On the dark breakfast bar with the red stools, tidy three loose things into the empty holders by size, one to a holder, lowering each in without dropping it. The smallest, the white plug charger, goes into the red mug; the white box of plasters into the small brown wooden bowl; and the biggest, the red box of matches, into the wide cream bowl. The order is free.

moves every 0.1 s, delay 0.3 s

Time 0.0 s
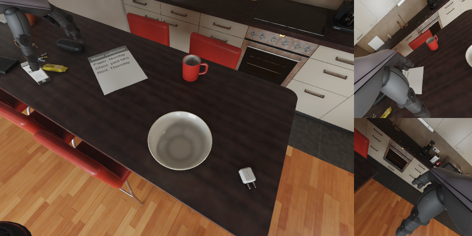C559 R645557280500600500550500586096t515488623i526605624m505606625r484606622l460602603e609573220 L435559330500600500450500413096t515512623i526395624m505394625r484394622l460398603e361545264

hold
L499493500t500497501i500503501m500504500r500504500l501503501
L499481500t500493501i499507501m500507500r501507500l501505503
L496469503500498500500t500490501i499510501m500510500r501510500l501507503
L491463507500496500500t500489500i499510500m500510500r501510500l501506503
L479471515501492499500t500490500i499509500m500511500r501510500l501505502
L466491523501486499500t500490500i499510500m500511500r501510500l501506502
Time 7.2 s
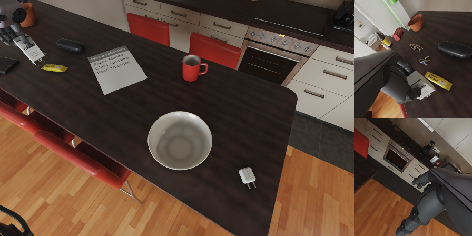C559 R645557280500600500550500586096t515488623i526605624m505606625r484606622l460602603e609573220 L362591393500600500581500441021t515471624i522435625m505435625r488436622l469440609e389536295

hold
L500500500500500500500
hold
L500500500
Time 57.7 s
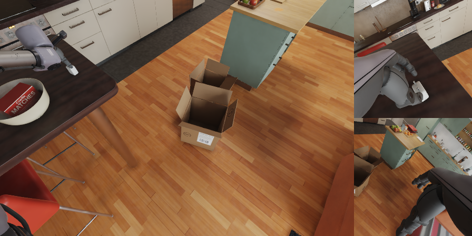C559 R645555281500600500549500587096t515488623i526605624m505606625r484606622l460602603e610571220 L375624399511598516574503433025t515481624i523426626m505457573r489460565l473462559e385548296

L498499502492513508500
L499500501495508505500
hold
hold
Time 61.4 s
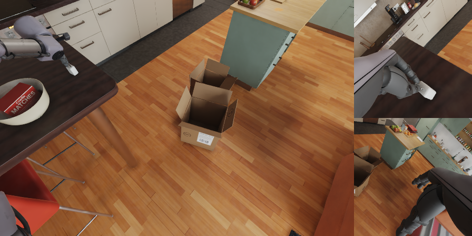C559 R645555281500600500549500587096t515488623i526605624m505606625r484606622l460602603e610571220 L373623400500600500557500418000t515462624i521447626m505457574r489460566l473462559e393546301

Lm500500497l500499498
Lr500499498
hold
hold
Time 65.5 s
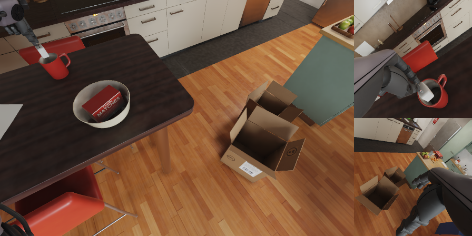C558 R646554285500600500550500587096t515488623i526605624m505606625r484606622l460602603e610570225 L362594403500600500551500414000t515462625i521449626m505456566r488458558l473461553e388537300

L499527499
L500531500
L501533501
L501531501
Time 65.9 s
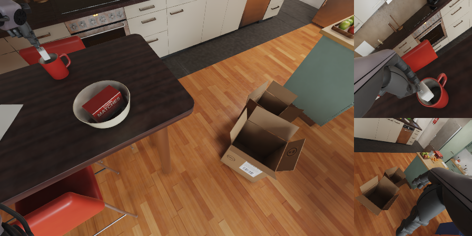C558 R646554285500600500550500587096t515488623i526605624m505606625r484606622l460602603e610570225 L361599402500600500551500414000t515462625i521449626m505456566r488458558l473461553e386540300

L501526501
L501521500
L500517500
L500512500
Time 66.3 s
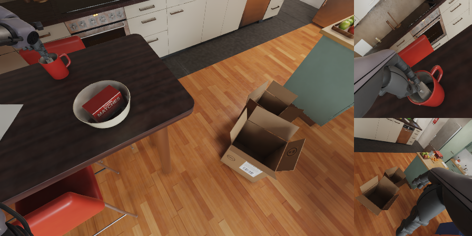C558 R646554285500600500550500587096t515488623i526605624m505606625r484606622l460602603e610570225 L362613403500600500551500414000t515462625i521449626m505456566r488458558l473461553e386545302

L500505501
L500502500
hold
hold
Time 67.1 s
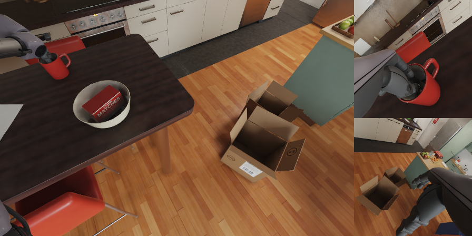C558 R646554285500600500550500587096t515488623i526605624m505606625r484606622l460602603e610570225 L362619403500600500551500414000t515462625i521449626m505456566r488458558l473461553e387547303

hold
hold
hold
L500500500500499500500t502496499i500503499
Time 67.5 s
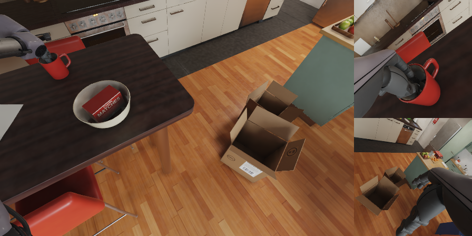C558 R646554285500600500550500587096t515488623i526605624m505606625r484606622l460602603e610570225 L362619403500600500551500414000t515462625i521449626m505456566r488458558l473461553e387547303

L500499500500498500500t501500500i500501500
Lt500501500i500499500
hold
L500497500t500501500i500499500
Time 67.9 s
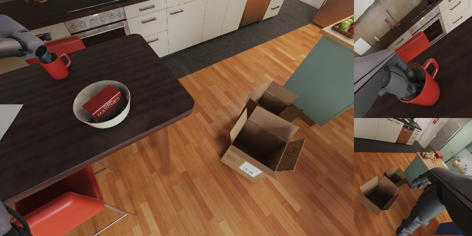C558 R646554285500600500550500587096t515488623i526605624m505606625r484606622l460602603e610570225 L362620403500600500551500414000t515462625i521448626m505456566r488458558l473461553e387547303

L500494500i500497500
L500488500t501503499i501490500
L500485500i502485500m500500504r500501504l500501503
L500489500t500502499i501491498m500500506r500501505l500501505
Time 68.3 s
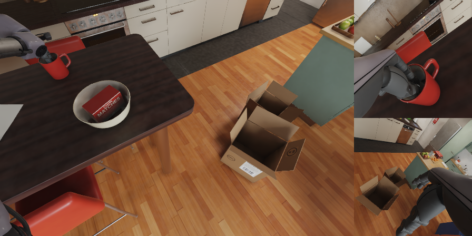C558 R646554285500600500550500587096t515488623i526605624m505606625r484606622l460602603e610570225 L362618403500600500552500415000t514465625i521450626m505456566r488458558l473461553e387546302

L500496500t500499500i500499500m500500506r500501505l500501505
Lm500500504r500501504
Lm500500503r500501503l500500502
Lt500499500
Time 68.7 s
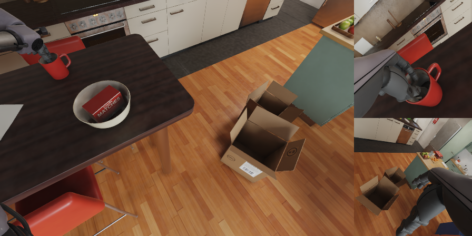C558 R646554285500600500550500587096t515488623i526605624m505606625r484606622l460602603e610570225 L362614403500600500552500415005t515467624i522438625m505456570r489459562l473462557e386545301

Li500501500r500500501
hold
hold
L500490500t500502500i500498500
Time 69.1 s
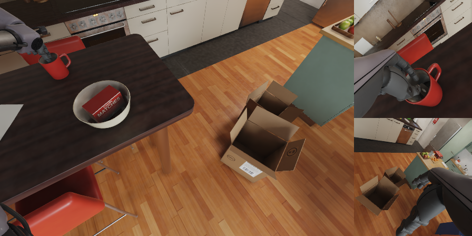C558 R646554285500600500550500587096t515488623i526605624m505606625r484606622l460602603e610570225 L362614403500600500552500415002t515466625i521441626m505456574r489460566l473462559e386545302

L500479500t500505500i501494500
L500470501500501500500t500509500i501491500
L501467500t500510500i501490500
L500468500t500510500i501490500
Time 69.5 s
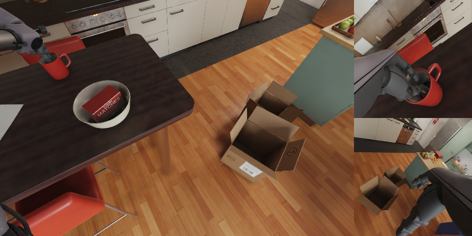C558 R646554285500600500550500587096t515488623i526605624m505606625r484606622l460602603e610570225 L362611403500600500552500415003t515467625i522441626m505456574r489460566l473462559e386543301

L500471500
L501476500
L500481500500501500500
L500489500
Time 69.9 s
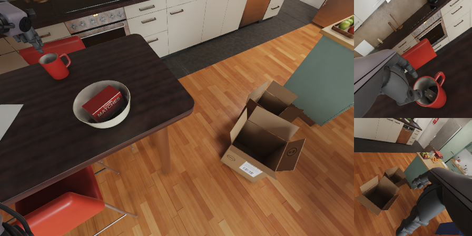C558 R646554285500600500550500587096t515488623i526605624m505606625r484606622l460602603e610570225 L362597403500600500551500414021t515478625i523428626m505456574r489460566l473462559e388538300

L500497500
hold
hold
hold
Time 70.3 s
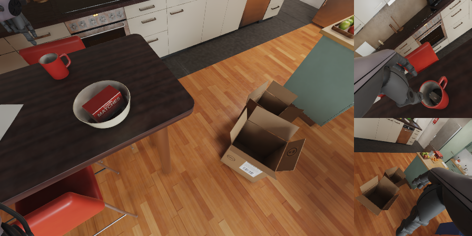C558 R646554285500600500550500587096t515488623i526605624m505606625r484606622l460602603e610570225 L362590403500600501551500414024t515480625i523426626m505456574r489460566l473462559e389536300

hold
hold
hold
hold
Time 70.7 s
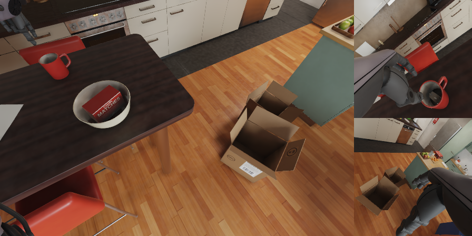C558 R646554285500600500550500587096t515488623i526605624m505606625r484606622l460602603e610570225 L362591403500600500551500414024t515480625i523426626m505456574r489460566l473462559e389536300

hold
hold
hold
hold
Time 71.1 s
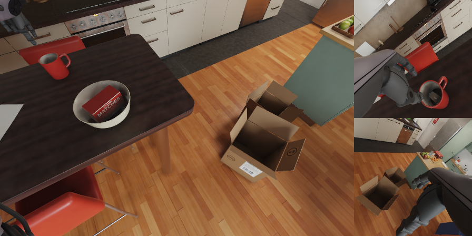C558 R646554285500600500550500587096t515488623i526605624m505606625r484606622l460602603e610570225 L362591403500600500551500414024t515480625i523426626m505456574r489460566l473462559e389536300

done
